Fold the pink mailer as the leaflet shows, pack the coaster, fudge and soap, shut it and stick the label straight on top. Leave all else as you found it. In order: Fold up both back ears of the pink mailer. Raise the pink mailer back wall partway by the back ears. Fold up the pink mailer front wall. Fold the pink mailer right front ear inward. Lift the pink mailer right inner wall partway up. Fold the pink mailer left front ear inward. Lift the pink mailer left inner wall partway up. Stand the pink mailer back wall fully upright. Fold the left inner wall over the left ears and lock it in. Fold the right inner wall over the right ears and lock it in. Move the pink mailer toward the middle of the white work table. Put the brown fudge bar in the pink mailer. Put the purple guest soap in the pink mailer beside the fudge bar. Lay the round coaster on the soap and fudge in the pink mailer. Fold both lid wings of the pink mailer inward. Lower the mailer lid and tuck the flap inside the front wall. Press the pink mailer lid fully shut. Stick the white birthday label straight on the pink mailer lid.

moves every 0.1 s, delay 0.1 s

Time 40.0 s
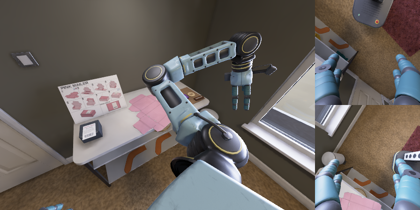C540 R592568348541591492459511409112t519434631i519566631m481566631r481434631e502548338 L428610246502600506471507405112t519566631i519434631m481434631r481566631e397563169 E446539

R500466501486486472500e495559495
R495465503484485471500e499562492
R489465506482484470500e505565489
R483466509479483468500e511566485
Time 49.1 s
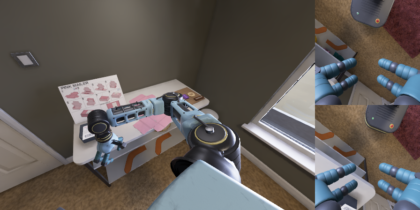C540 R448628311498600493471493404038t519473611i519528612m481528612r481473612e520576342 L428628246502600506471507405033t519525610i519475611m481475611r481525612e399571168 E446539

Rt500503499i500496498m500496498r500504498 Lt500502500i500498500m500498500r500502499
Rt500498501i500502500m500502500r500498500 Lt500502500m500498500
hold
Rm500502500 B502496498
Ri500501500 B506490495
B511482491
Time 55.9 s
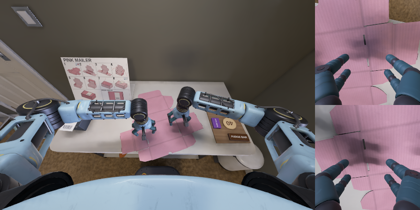C555 R531646324500600500401500484076t519454631i519546631m481546631r481454631e599581288 L483646308500600500401500484075t519546631i519454631m481454631r481546631e409577293 E500555

R499531498 L502531499t500503500
R500530499 L500530499
R499526498 L500526499e504508498
R499517496501502500500 L497517500501502499500e501503499
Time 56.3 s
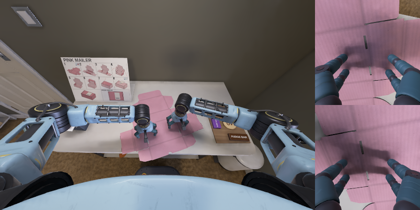C555 R531656324500600499401500485081t519451631i519549631m481549631r481451631e597585288 L484656309500600500401499485081t519549631i519451631m481451631r481549631e412581293 E500555

R497509493501505500500 L495509501500504500500
R496509488500509500500 L490509504500509500500
R493508483499512500500 L486509506500512500500
R491508479499514500500t501504501i500503501 L483508507500515500500
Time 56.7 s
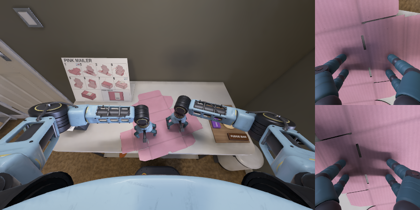C555 R530657323500600501400500492082t518448631i519547630m481548631r481450631e595587288 L483657310500600500400500491083t519548631i519449630m481449630r481549631e412581294 E500555

R489508478499514500500i500504501r500501501 L483508507500515499500m500503501
R490508481500512500500t501505501m500501501 L484508506500513499500t499502501i500505502
R491508485500509499500t501506501i500505501r500502501 L487508505500510499500t499503501i500506502m500506502r500501501
R491508488500506499500t501506501r500503501e497504499 L488508503500507499500i500507502m500507502
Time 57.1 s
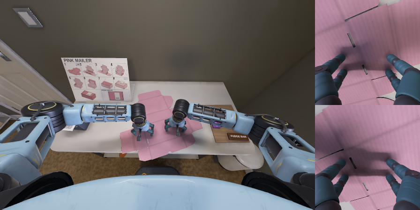C555 R527657317500600501400499507082t518448631i519547631m481549631r481449631e595589287 L479657312499600500400499506083t519546631i519447631m481447630r481549631e409579294 E500555

R490509489499505500500t501507501i500505501e495504501 L487509501501505499500t499505501
R486509488499504500500i500506501m500499500r500503501 L483509499501505499500t499506500i500508501m500508501
R483509486499505499500i500507500 L479509498500505499500t499507500i500508501m500508501
R483509487500504499500t501506501m500499499r500504501 L480509497500505499500t499508500i500508501m500508501
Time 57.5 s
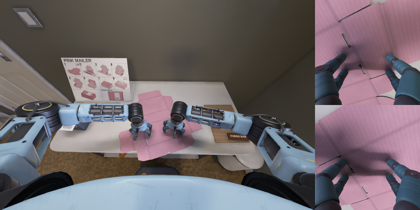C555 R524657314499600500401499513082t519450631i519548632m481549632r481449631e594589287 L475657312499600500401499512082t518546632i519449631m481449631r481550632e406578293 E500555

R486509489500504499500 L484509497500504499500i500508501
R491509492r500505501 L489509497t500506500r500499500
R495507495r500505500 L493508498t501498500i500506500r500496500
R497498498r500505500 L493499500t501492500i500511500m500511500r500489500
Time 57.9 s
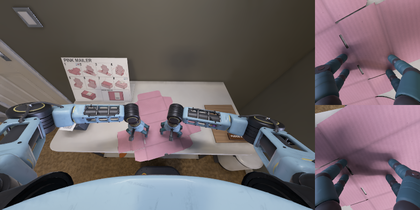C555 R520657312500600500401500517083t519451631i519551631m481548631r481450631e591591288 L472657311500600500401500516082t518550632i519451631m481451632r481549631e403577291 E500555

R499489500500499501500t500505500i500498500m500498500r500506500 L492490502t501486500i500521500m500521500r500479500
R501484504500498502500t500508500i500487501m500486501r500511501 L492484505500498499500t501476497i500534495m500536495r500465495
R505481506501496502500t499516499i500470499m500472498r500524499 L494481507500496498500t500477495i500531493m500532493r500468493
R508484507501496503500t499526496i500456492m500458490r500539492 L495484507500495497500t500508499i500488499m500488499r500512499
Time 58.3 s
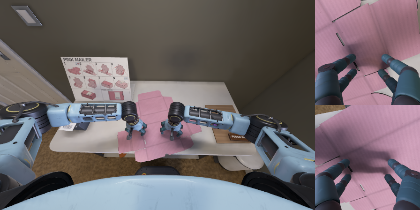C555 R521653311499600500401499515072t519458631i519546632m481543631r481457632e594590286 L471653312501600500401501516041t519531630i519474630m481475630r481526630e402575289 E500555

R509486508501495503500t500498495i500500494m500503495r500498494 L494486508500495497500t500514497i500479497m500479497r500521497
R508488509500495503500t500492500i500508500m500511501r500491500 L493488509500495497500t500513500i500480501m500480501r500520501
R508488510500495502500t500485497i500521496m500522497r500479496 L492488510500495497500t500504496i500491494m500490494r500509494
R508488509500495503500t500497497i500508499m500509500r500492499 L492488510500495497500t500498498i500501500m500500499r500499500
